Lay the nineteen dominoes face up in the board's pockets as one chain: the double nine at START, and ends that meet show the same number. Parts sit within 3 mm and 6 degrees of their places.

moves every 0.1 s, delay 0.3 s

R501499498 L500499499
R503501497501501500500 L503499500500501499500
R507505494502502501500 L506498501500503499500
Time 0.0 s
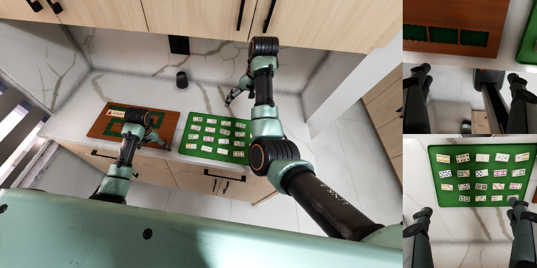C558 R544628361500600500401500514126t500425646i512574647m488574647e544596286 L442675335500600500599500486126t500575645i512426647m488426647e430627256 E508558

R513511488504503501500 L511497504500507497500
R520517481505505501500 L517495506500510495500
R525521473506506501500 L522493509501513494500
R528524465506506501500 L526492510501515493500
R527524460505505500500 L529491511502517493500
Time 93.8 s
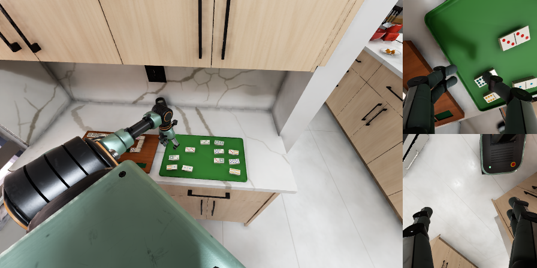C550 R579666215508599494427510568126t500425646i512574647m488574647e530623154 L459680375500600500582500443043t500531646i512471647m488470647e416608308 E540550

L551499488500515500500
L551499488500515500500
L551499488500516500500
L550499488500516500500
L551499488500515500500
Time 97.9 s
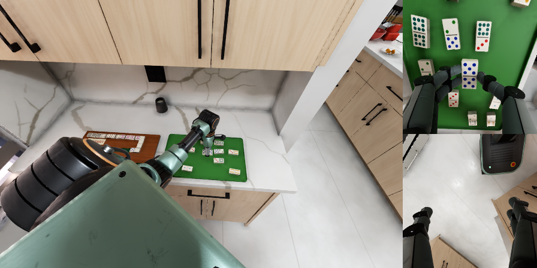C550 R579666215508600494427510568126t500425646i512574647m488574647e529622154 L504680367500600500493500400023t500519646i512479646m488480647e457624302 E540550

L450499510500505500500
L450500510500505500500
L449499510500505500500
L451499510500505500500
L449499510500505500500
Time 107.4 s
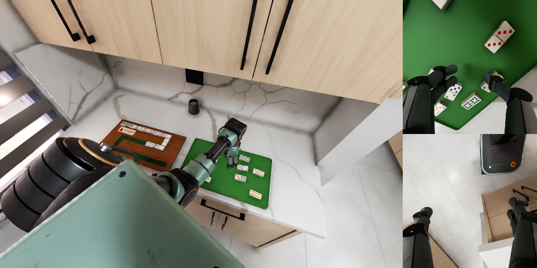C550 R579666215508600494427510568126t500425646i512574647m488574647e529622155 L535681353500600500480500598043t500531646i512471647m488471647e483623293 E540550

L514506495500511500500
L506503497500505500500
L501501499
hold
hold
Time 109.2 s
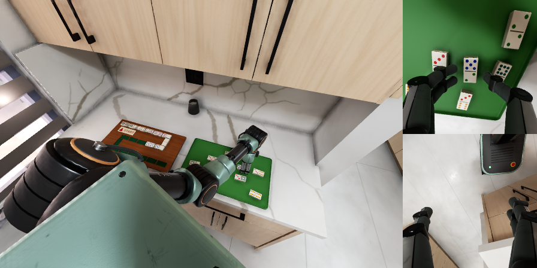C550 R579666215508600494427510568126t500425646i512574647m488574647e529622155 L553686349500600500521500598042t500530646i512472647m488471647e496617294 E540550

Lt500494500i500505500m500506500
L499499499t500494500i500505500m500506500
L499498499t500497499i500501500m500502499
L499492499t500494498i500503499m500504498
L498484499500499500500t500491496i500506498m500507497
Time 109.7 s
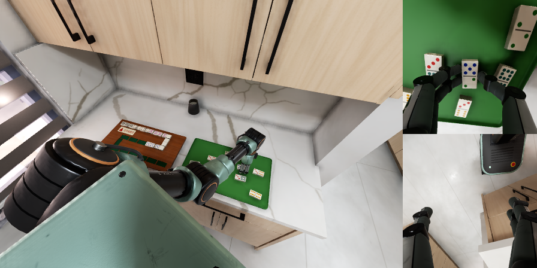C550 R579666215508600494427510568126t500425646i512574647m488574647e529622154 L553690349500600500522500598025t500521646i512479647m488480647e496616295 E540550

L495480500500497500500
L489480502500494500500t500491497i500507498m500508498
L481485505500489500500
L473491507500484500500
L463494511500478500500
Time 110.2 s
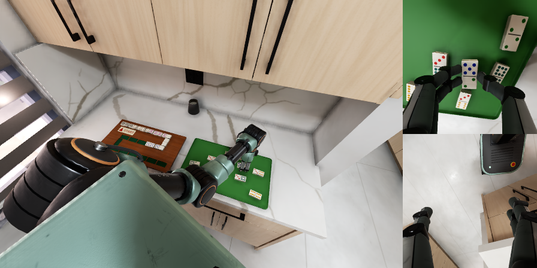C550 R579666215508600494427510568126t500425646i512574647m488574647e529622154 L551684349500600500519500598023t500520646i512479647m488480647e495618293 E540550

L456496513500474500500
L451498513500471500500
L449499513499469500500
L448500514499469500500
L448500514500469501500
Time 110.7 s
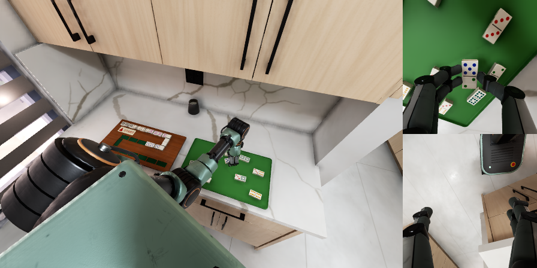C550 R579666215508600494427510568126t500425646i512574647m488574647e529622154 L533680355500600501480500598023t500520646i512480647m488481647e483623293 E540550

L450499514500469500500
L450499514500469500500
L449499514500469500500
L448499514500469500500
L448499514500469500500
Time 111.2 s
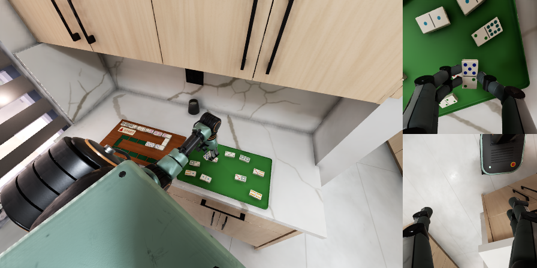C550 R579666215508600494427510568126t500425646i512574647m488574647e529622154 L505680363500600500428500570023t500520646i512480647m488481647e459626299 E540550

L449499513500469500500
L450499513500469500500
L450498514500469500500
L450498514500469500500
L450499513500469500500
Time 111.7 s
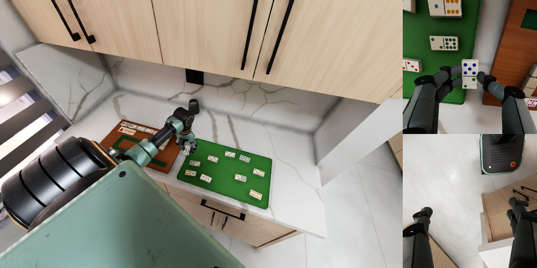C550 R579666215508600494427510568126t500425646i512574647m488574647e530622154 L477680371500600500402500518023t500520646i512480647m488481647e434619305 E540550

L449499513500468500500
L449499513500468500500
L449499513500469500500
L449498514501469500500
L450499514501469500500
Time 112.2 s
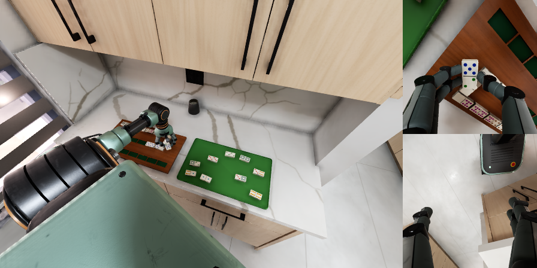C550 R579666215508600494427510568126t500425646i512574647m488574647e530623154 L450680379500600500409500459023t500520646i512480647m488481647e415606310 E540550

L452501513500470500500
L455503511500473500500
L465504508500479501500
L475504507501484501500
L485503503501490500500
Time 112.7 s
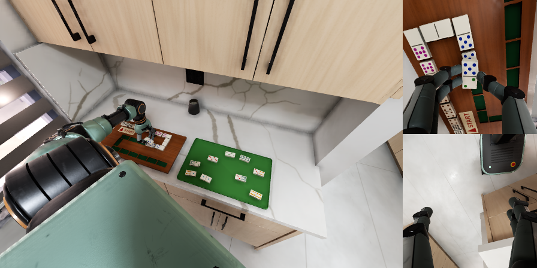C550 R579666215508600494427510568126t500425646i512574647m488574647e530623154 L422681387500600500447500415023t500520646i512480647m488481647e407595313 E540550

L493501501
L498500499500499501500
hold
hold
L501498499
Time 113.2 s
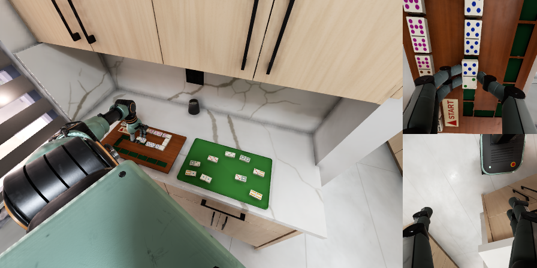C550 R579666215508600494427510568126t500425646i512574647m488574647e530622154 L412683390500600500466500406023t500520646i512480647m488481647e409595315 E540550

hold
L502498499
L502497498
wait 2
L500499499
hold
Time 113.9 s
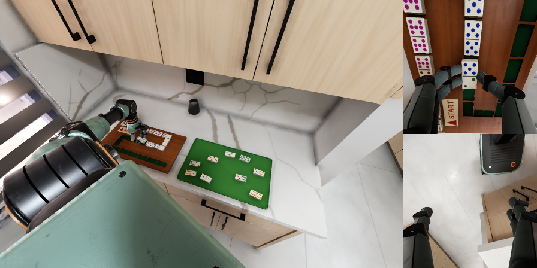C550 R579666215508599494427510568126t500425646i512574647m488574647e530623154 L412683389500600500466500406023t500520646i512480647m488481647e409595315 E540550

L500501499
L500505499500502500500
L500507498
L500507498500502500500
L500505499
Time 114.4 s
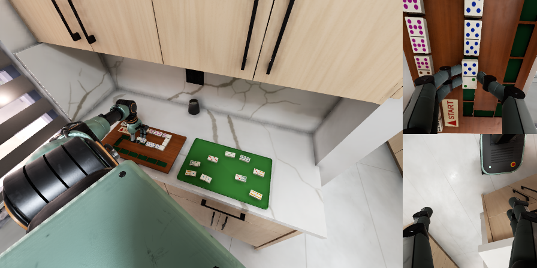C550 R579666215508599494427510568126t500425646i512574647m488574647e530622154 L412684389500600500466500406023t500520646i512480647m488481647e410595315 E540550

L500504499
L500502499i500508497
hold
hold
hold
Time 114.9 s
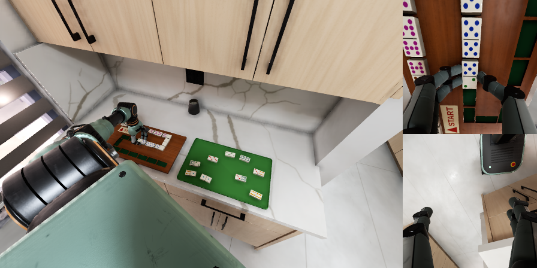C550 R579666215508600494427510568126t500425646i512574647m488574647e530623154 L412687389500600500463500407023t500520646i512480647m488481647e413598316 E540550

Lt500495499i500504499m500504499
L499499498t500499500i500501500m500501500
Lt500501500i500499500m500499500
L499498499t500503500i500497500m500497500
L500492499t500504500i500496500m500496500
L501485499t500508500i500493500m500493500
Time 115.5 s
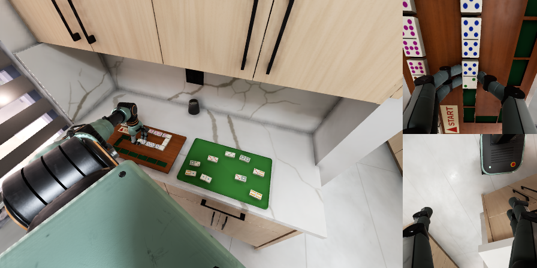C550 R579666215508600494427510568126t500425646i512574647m488574647e530623155 L412687389500600500463500407024t500521646i512479647m488480647e412598316 E540550

L506484497t500508500i500493500m500492500
L511487496
L520491495
L528494495500499500500
L539497493
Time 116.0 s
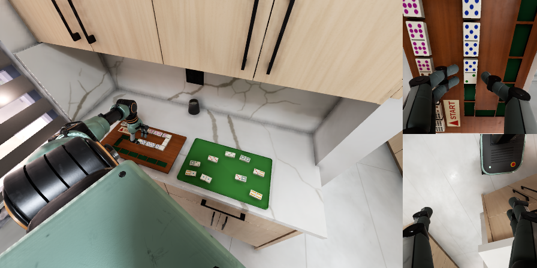C550 R579666215508599494427510568126t500425646i512574647m488574647e530623154 L414682389500600500463500407040t500529646i512472647m488472647e409595315 E540550

L546498492500499500500
L551498491
L555498491500499499500
L554499490
L555499490500499500500
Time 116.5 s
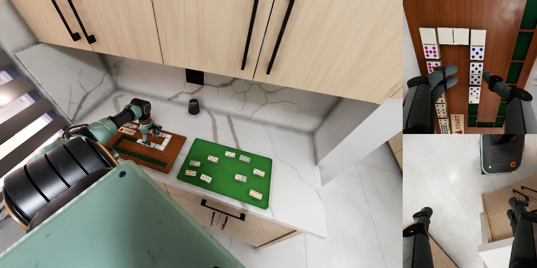C550 R579666215508599494427510568126t500425646i512574647m488574647e530623154 L433680386499600500465500406044t500531646i512470647m488470647e410598313 E540550

L554498491500498500500
L555498491
L554499490500499500500
L554499490
L555499490500499500500
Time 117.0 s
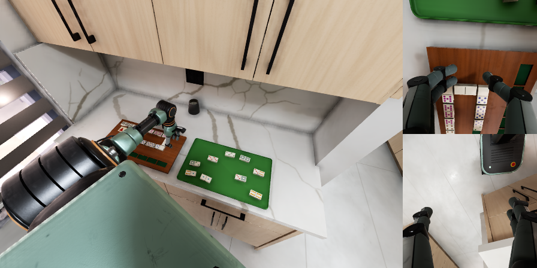C550 R579666215508599494427510568126t500425646i512574647m488574647e530623155 L463680381500600500467500406044t500531646i512470647m488470647e424610312 E540550

L554499490
L554499491500499500500
L554499491501498500500
L553499490
L554499490
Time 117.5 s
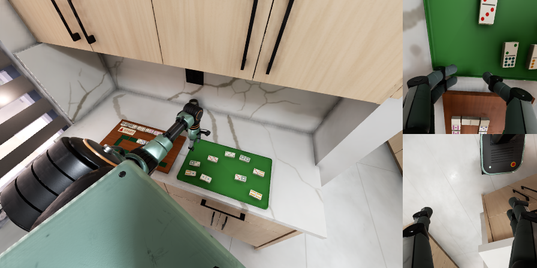C550 R579666215508599494427510568126t500425646i512574647m488574647e530623155 L493680377500600499469499405044t500531646i512470647m488470647e448620310 E540550

L553501491500499500500
L553503491
L546505492501499499500
L537507493
L527508494500499500500
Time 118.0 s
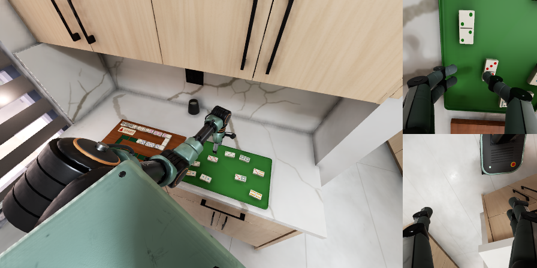C550 R579666215508600494427510568126t500425646i512574647m488574647e529622154 L523681372500600500471499404044t500531646i512470647m488470647e474619308 E540550

L516507497
L506504498
hold
L499499499
hold
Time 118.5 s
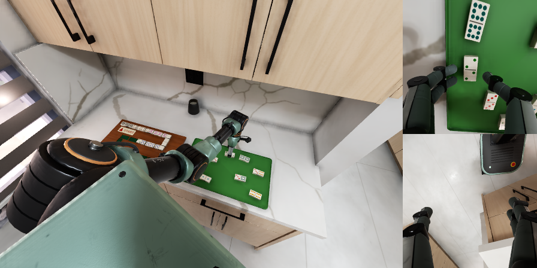C550 R579666215508600494427510568126t500425646i512574647m488574647e529622154 L538685370499600500472500404044t500531646i512470647m488470647e489612309 E540550

L499500499t500494500i500505500m500505500
L499506499m500506500
L498512499t500493500i500505500m500506500
L498511499t500493500i500505500m500506500
L499507499t500493500i500505500m500506500
Lt500493500i500505500m500506500
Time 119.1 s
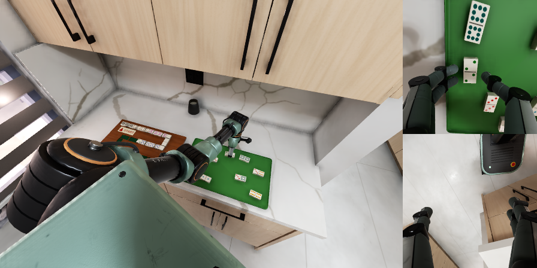C550 R579666215508600494427510568126t500425646i512574647m488574647e529622154 L539687370500600500472500404037t500527646i512473647m488473647e489612309 E540550

Lt500493499i500505500m500506499
Lt500496499i500501500m500503499
L499498499t500494497i500504498m500505498
L499492500t500491496i500506497m500508497
L499484500
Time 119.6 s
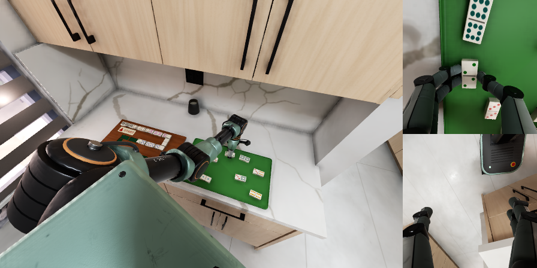C550 R579666215508600494427510568126t500425646i512574647m488574647e529622154 L538690369500600500472500404024t500520647i512479647m488479648e490611310 E540550

L495480500
L489480501i500506499
L481484503
L474490506
L464495509500501500500
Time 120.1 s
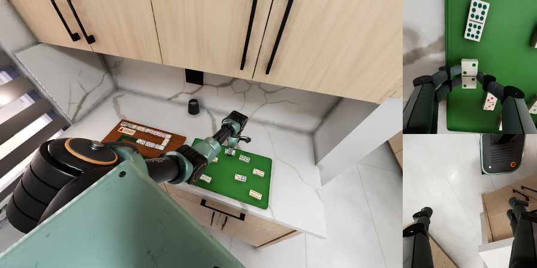C550 R579666214508600494427510568126t500425646i512574647m488574647e529622154 L537684370500600500472500404023t500519646i512479646m488480647e488613308 E540550

L457497510
L453498511500501500500
L451499511500501500500
L450499511
L451499511500501500500
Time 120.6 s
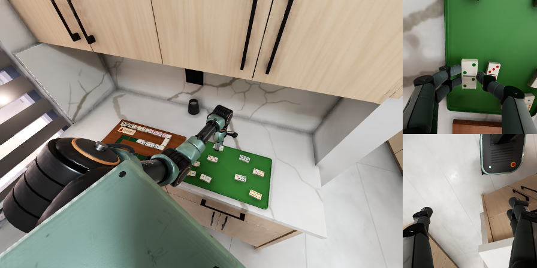C550 R579666214508600494427510568126t500425646i512574647m488574647e529622154 L519680374500600500471500404023t500519646i512479647m488480647e475618309 E540550

L451499512
L452499512500501500500
L451499512
L450499511500501500500
L451499511
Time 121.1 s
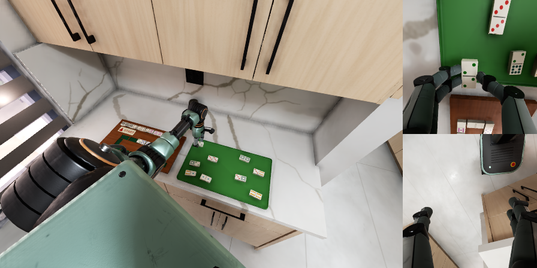C550 R579666215508600494427510568126t500425646i512574647m488574647e530622154 L492680381500600501470500405023t500519646i512479647m488480647e454619312 E540550

L451499511500501500500
L451499511
L451499511500501500500
L458498510500501500500
L464498508
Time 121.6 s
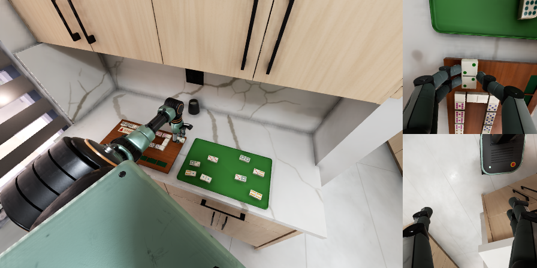C550 R579666215508600494427510568126t500425646i512574647m488574647e530622154 L465680388500600500468500405023t500519646i512479647m488480647e435612315 E540550

L474498505
L485498502
L493498500
hold
hold
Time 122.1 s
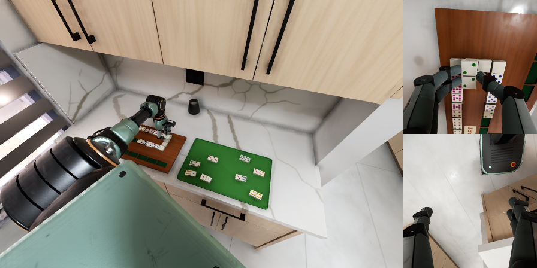C550 R579666215508599494427510568126t500425646i512574647m488574647e530623154 L446680393500600500467500406023t500519646i512479647m488480647e425605318 E540550

hold
L501499499500501500500
B499501500
B495506500
L499498498 B487516500
B478528500
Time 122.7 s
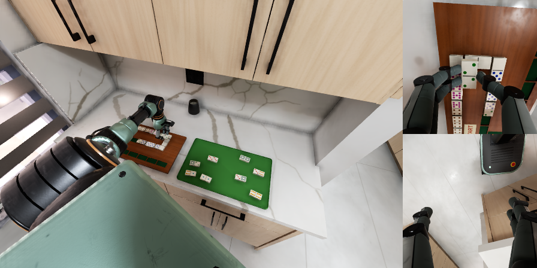C550 R579666215508599494427510568126t500425646i512574647m488574647e530623154 L445680393500600500466500406023t500519646i512479647m488480647e425605318 E540550

B471537500
B465543500
B463545500
B465544500
B468541500
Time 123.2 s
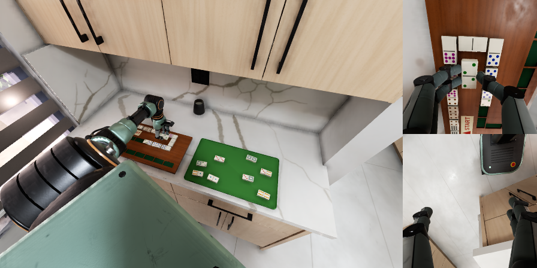C550 R578667214507600494427509568126t500425646i512574647m488574647e526622154 L443679393499600500466500406023t500519646i512479647m488480647e421604318 E540550

B474533500
B482522500
B490512501
hold
hold
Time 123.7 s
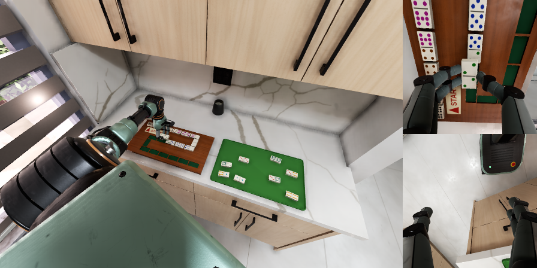C550 R580666215508599494428510568126t500425646i512574647m488574647e532622154 L446680393501600500466500406023t500519646i512479647m488480647e426605318 E540550

hold
hold
hold
hold
hold
